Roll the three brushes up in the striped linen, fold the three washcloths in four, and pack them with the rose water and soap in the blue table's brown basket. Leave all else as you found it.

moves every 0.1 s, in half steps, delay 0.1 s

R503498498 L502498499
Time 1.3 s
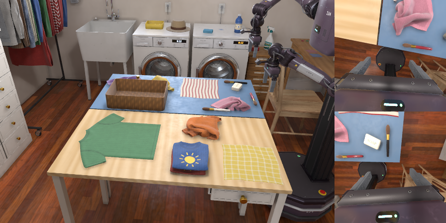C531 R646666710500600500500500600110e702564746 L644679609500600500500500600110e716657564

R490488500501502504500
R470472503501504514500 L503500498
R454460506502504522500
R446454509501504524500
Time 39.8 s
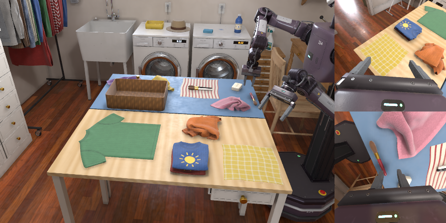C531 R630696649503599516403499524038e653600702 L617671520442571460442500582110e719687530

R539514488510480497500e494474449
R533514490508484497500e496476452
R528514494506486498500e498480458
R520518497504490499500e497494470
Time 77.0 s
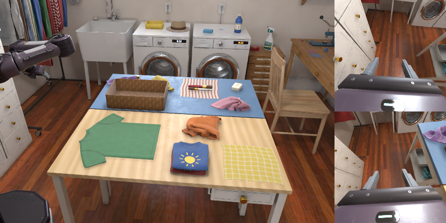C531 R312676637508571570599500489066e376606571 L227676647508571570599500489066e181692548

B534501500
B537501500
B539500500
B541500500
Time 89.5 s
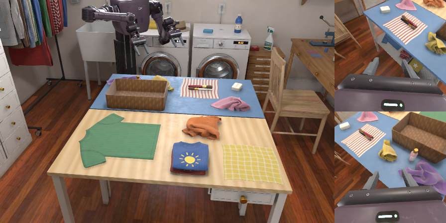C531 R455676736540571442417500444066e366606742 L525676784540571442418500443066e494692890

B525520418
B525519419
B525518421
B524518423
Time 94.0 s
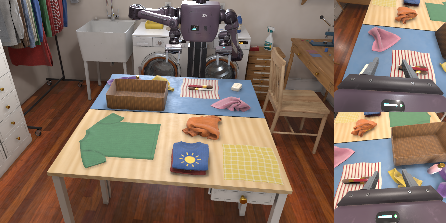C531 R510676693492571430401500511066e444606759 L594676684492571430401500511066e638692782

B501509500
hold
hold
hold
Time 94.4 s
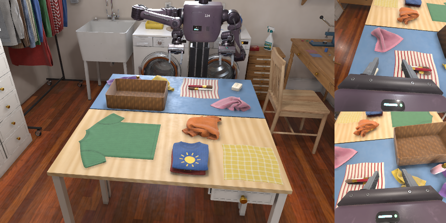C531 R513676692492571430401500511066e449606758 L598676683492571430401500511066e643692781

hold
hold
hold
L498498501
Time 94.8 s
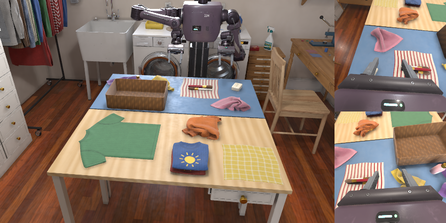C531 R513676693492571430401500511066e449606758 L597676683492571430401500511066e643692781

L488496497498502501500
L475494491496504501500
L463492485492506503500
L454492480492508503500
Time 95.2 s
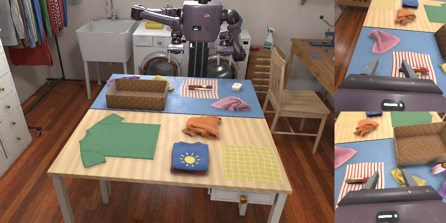C531 R513676693492571430401500511066e449606758 L593675682491569428401500513066e643691778

L440488478491510505500
L427486478489512506500
L416486476488514507500
L407488478488518507500
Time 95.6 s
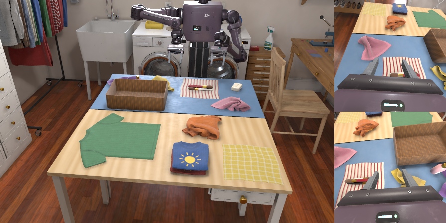C531 R513676693492571430401500511066e449606758 L581673677484564425402497519066e643690770

L398492483488520504500e483486445
L392496488488522504500e488478436
L390502492491524505500e490472432
L392512498492526503500e487468434
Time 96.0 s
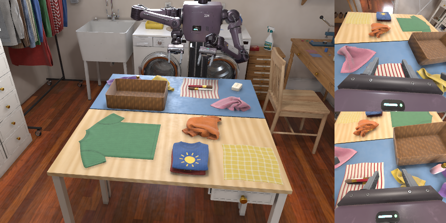C531 R513676693492571430401500511066e449606758 L556672672469556423406497535066e642686756

L397524501496526501500e489462433
L410538504499526498500e490456432
L426550502502524493500e493448432
L448562498507520489500e494440434
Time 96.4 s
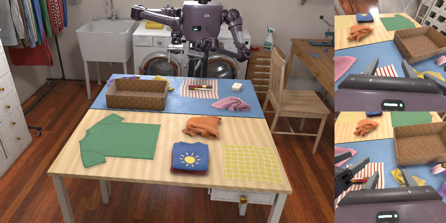C531 R512676693492571430401500511066e449606758 L535678672456554429414499552066e640676741

L471570489509516485500e497432437
L479570489507526479500e492428441
L471560495502544470500e479426443
L474554500501554462500e468422446
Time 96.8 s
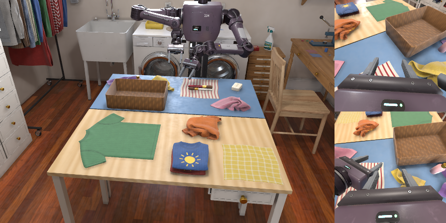C531 R513676693492571430401500511066e449606758 L527693670452564439426508566066e639662727

L496550495504552459500e468418452
L523542484505544458500e471416459
L549532475508536458500e471414466
L565518470509532460500e472416474
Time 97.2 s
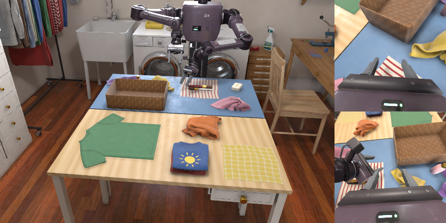C531 R512676693492571430401500511066e449606758 L526703668454577456456523587066e633644716

L559508482511540461500e467424480
L544502499510550464500e462436487
L539494508511550469500e460446491
L545486506514544472500e459450493
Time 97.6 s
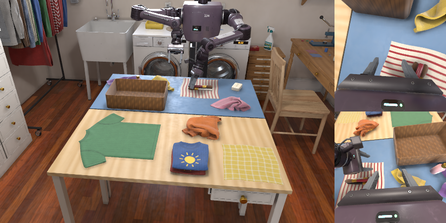C531 R513676693492571430401500511066e449606758 L539706663470592476498524597066e627628712

Re502498499 L570484496516528472500e468452497
L593480486516508472500e477452500
L598476483516496475500e481458502
L586468484512492480500e484466502
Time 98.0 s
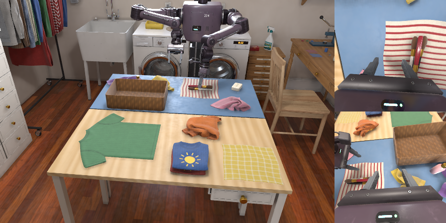C531 R512676693492571430401500511066e449606758 L555702661487599492517510598066e622616711

L570468489511492484500e482470503
L557470492509492488500e482476503
L542474495507494492500e484484502
L528482496504496495500
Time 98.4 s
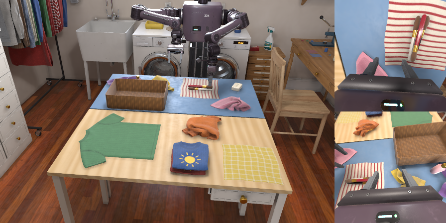C531 R512676693492571430401500511066e449606758 L570696658498600499512501599066e620609712

L514490499
hold
hold
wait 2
R512500493508490501496 L501500504500498500496
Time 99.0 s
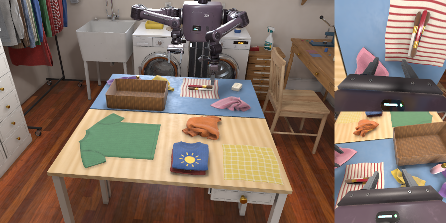C531 R512676693492571430401500511066e449606758 L572694657500600500511500599066e619607712

R525502483514478502500 L502500503500498500491
R530504480516474501500 L502500503e488494501
R528506481517474502500 L502500503500500500487e490490503
R528506481517472502496 L502500503
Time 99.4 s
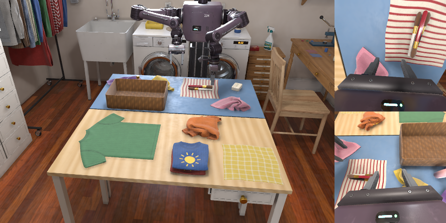C531 R516676690499576435400499501065e448606759 L572694657500600500510500599062e619606713

R530506480515472503500 L502500503500500500496
R528508481516472505496 L502502503
R527512482516472505500 L502502503500500500496
R525514480515472506496 L504502502
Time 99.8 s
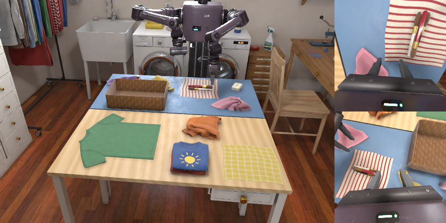C531 R521678685509584446402498480054e451606755 L572695657500600500510500599049e619606713

R525516480515470506500 L502504503500500500497
R525518480516468508496 L502504503
R524518479515468509500 L502504503500500500496
R522520480515468509496e541496461 L502506503
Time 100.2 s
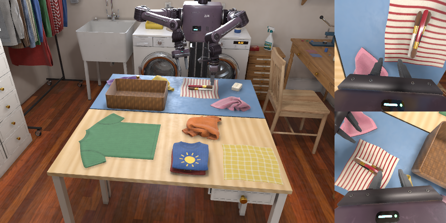C531 R527683679517591462411497455046e456606748 L572696657500600500510500599042e618606713

R522524483512468509500e548492460 L502508503
R521524481512468509496e551494461 L502508503
R518522481512468509500e553500461 L504508505498500501496
R517524482510468510496e555502463 L504508505
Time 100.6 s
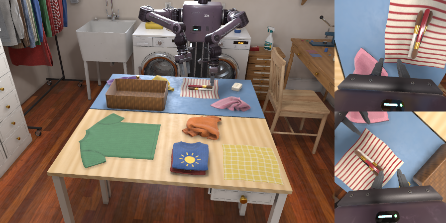C531 R532688675518595476425498434038e466605740 L572698657500600500510500599038e618607712

R516526485510468510500e556506464 L501508504
R515524483509470508500 L500508503
R512526483509470508500 L501510504
R511528484507470509500 L501514504
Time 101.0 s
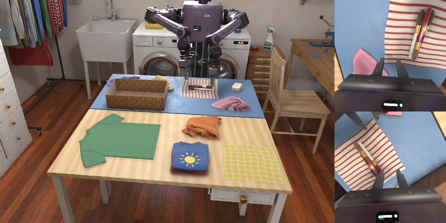C531 R535693671517598487441499419034e477605733 L572700658500600500510500599034e619608712

R510532487506472511500 L502518503500500500497
R510536487503472510497 L502524503
R507540487503472510500 L502528503
R506542488503474510500 L502530503
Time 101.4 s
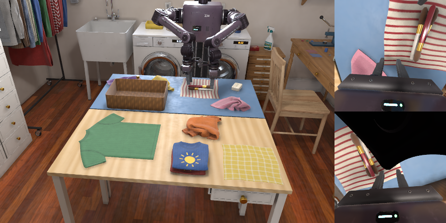C531 R537701666511599496463501407034e489607728 L572704658500600500510500599032e619611712

R504542489501474512500 L500534503
R504544489499474511500 L500534503
R503540490500476510500 L501530504
R501524494501484507500 L501518504
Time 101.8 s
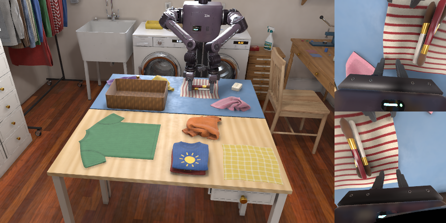C531 R538711663503600500483500401034e501612725 L572712657500600500510500599031e617615712

hold
hold
hold
hold
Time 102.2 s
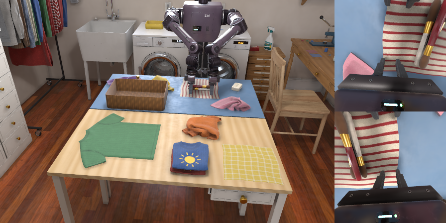C531 R539714662500600500490500401031e506615724 L572714658500600500510500599031e617617712

hold
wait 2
R499498506
R498498507 L499498506
hold
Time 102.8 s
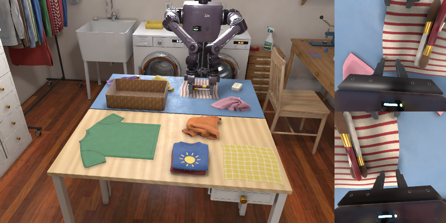C531 R539714662500600500490500401031e506614724 L572714658500600500510500599031e617617712

hold
hold
R500504503 L500502503
R500510503 L500510503
R498518504 L501516502
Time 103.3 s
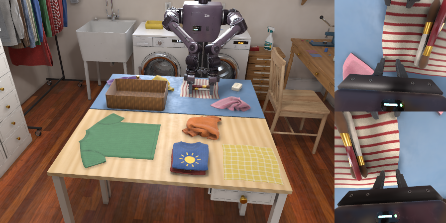C531 R538715662500600500490500401031e505615724 L572715658500600500510500599031e617617712

R498520504 L501520502
R500518503 L501516502
R498512501 L501512502
R498506504 L501506502
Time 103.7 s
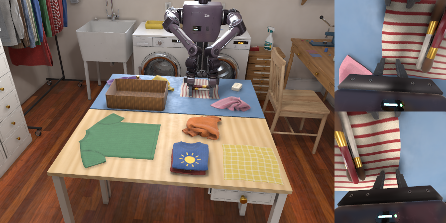C531 R538719662500600500490500401031e506617724 L572719657500600500510500599031e616620712

hold
L501498504
hold
hold
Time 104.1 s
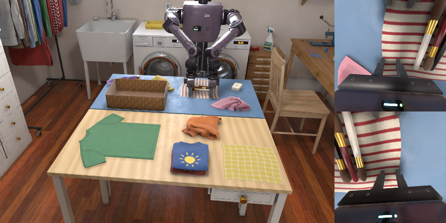C531 R538720662500600500490500401031e506618724 L572720657500600500510500599031e615620712

R500500503
L501500504
L501504504
R500500503 L501506504
R501502504499500498495 L501506504500500500495
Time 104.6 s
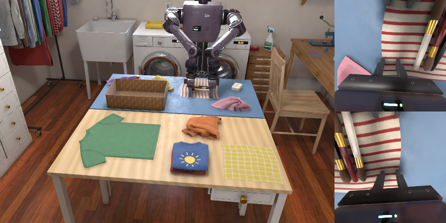C531 R538720662500600500490500401031e507618724 L572720657500600500510500599031e615621712

R499502506
R499502506 L502506506
R499504506 L502506509502500499495
R501504507500500500495
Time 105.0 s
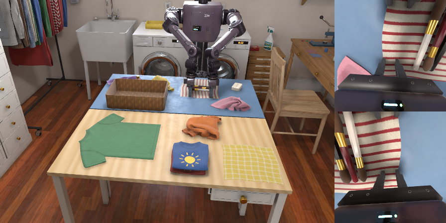C531 R538720663501600499490499401026e506618724 L572720657500600500510500599026e615621712

R499504508 L502506509500500500495
R499504508500500500495 L503506510
R499504508 L503508510502500499495
R501504507501502502495 L503506510
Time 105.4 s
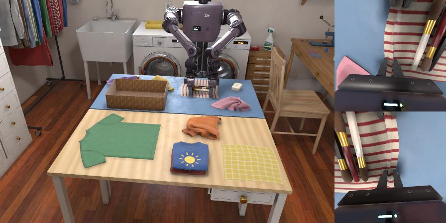C531 R538720663500600499490499401016e505618724 L572720658500600499510501599016e616621712

R499504508 L503506510502500499497
R500504510502500499497 L503506510
L503508510500500500497
R499506508500500500497
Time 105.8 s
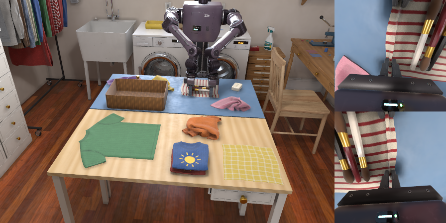C531 R538720664500600500489500401007e504618724 L572720659500600500510500600008e617620711

L502506509
R499504506
hold
R499504506502500499497
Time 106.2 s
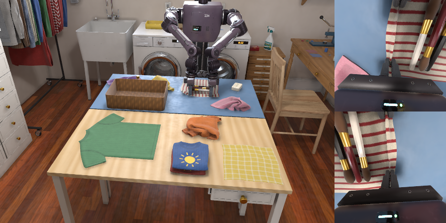C531 R538720664500600499489499401002e504618724 L572720660500600499510501600007e618620711

hold
hold
R499504506501500502505
R499500508 L503502508
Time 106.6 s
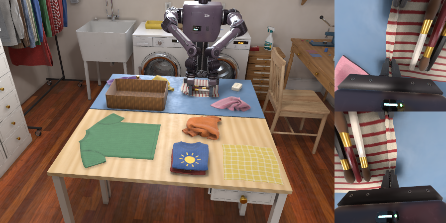C531 R538720664501600499489500401002e504618724 L572720660500600499510501600007e618620711

R500490510501498502500 L503492510503502500500
R500480510 L503482513
R500476513 L504474515
R499474516 L503474518499500498500
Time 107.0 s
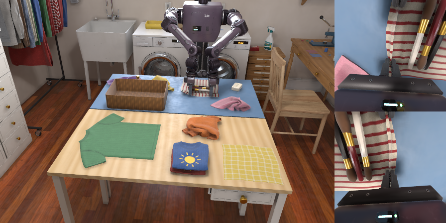C531 R539718665500600500490500401002e503616724 L572719661500600501511499599007e619619711

R501472517498500501500 L502472519
R500472520496500501500 L502472522496500501500
R500472523493500501500 L503472523493500501500
R501474527491500502500 L504474525490500500500
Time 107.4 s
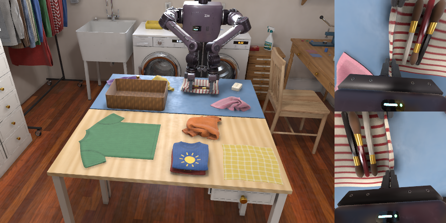C531 R539713669499600498490498401002e498612725 L573713664500600499511501599007e625615711

R502476529490500500500 L504478528490500500500
R502482529490500500500 L502482529490500500500
R501484527488500501500 L502484529488500501500
R500488530488500501500 L502486529488500501500
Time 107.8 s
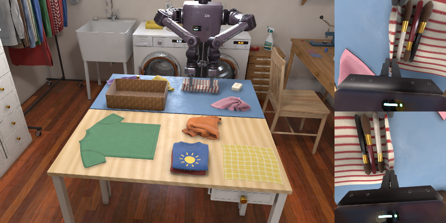C531 R540708674499600491490491401002e491607727 L573708670499600491511509599007e632611712

R503488530488500501500 L505488529488500501500
R502490529488500501500 L505490529490500500500
R501494527490500503500e489490506 L504494528490500500500
R502496526491500502500e494488505 L502496526490500500500
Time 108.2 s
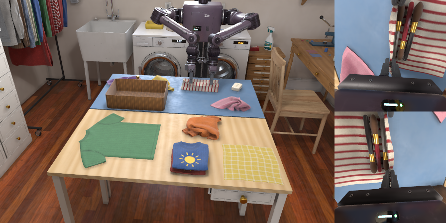C531 R540705680498598482490482402002e485605729 L574706676498598483511517598007e639610714

R501496524490500500500 L504496525490500500500
R500496520491500502500 L502496519491500502500
L500498510496500501500
hold
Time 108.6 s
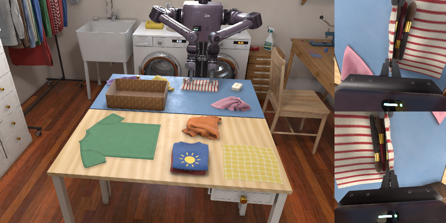C531 R541705685497597475490475404002e483603731 L574705681497597475510525596007e642609715

hold
hold
hold
hold
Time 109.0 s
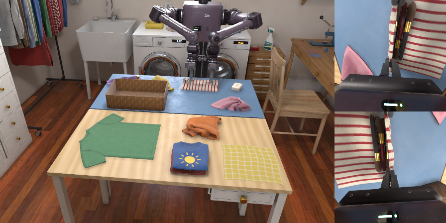C531 R541705685497597475491475404002e483603731 L574705681497597475510525596007e642609715

hold
hold
R501500507494500499500 L501498507494500499500e497496500
R501500514490500500500 L503498513488500501500e504494502
R501500517486502501500 L502498516486500501500
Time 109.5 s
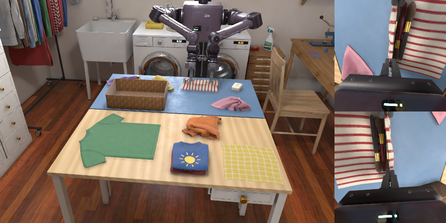C531 R541705685497596473491473404002e483603731 L575705681498596474510526596007e642609715

R501500517484502502500 L503500518486500501500
R501502517484500502500 L501502517483500501500
R502502519483500501500 L501502517481500502500
R502504519483500501500 L502502519481500502500
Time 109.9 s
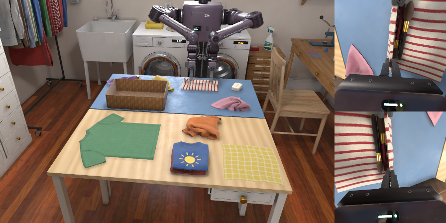C531 R541705688496593464490464407002e482603731 L575705684496593464510536593007e644608715

R502504519481500502500 L502502519481500502500
R502506519481500502500 L502504519481500502500
R500508520481500502500 L502506519481500502500
R501510517481500502500 L501510517483500501500
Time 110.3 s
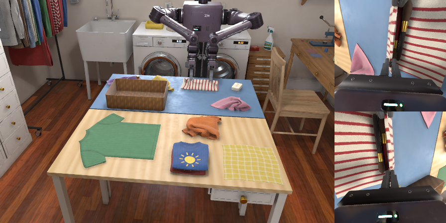C531 R541706692495587452491451413002e484604730 L575706688495587451509549587007e643610715

R499510516483500501500 L499510516483500501500
R501510514484500502500 L501512514486500501500
R501510514487500503500 L503510513486500501500
R501510512487502503500 L501510512486500501500e477512493
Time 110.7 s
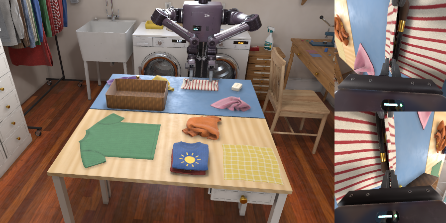C531 R542709696494579439491439421002e487607728 L575709691494580440509561579007e640613714

R500510510488500501500 L500510510488500501500
R501506507493500501500e515504496
L501500504
hold
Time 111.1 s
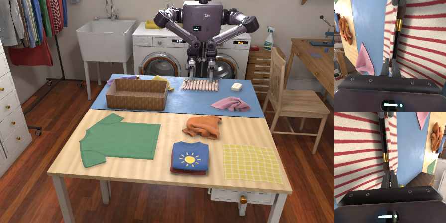C531 R542711697493574433492433426002e492610727 L576711693493574434508567574007e637615713

hold
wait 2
R498498501 L498498501
hold
hold
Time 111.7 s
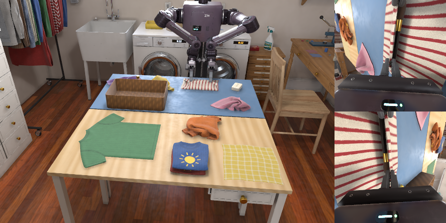C531 R542711697493574433492433426002e492610726 L576711693493574434508567574007e637615713

hold
R501504504497500500500 L498504507496500501500
R502508509494500502500 L499510511493500501500
R501512512492500503500 L500512513493500501500
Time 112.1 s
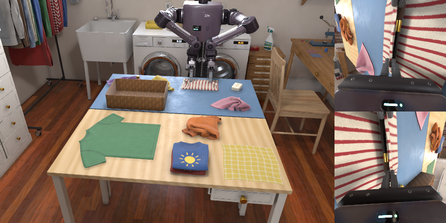C531 R542712697493573433492432427002e492610726 L576712693493573432508568573007e636615713

R500510510493500501500 L500510510493500501500
R501506507 L501506507
hold
R500498503
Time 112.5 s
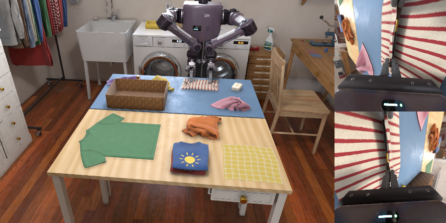C531 R542714699493571430492430429002e496614725 L576714695492571430508571570007e633619712

hold
hold
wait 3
R500498503498500501517 L500498503500500500512
R500498503498500501520 L500498503500500500515
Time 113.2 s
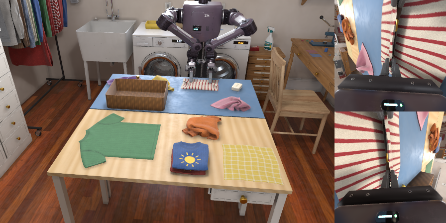C531 R542714699493571430493429430002e496614725 L576714695493571430508571570007e633619712

R502496506 L501496504
R501494507 L501494507
R501492512502500499500 L500490510
R501488514503500500500 L501490514503500500500
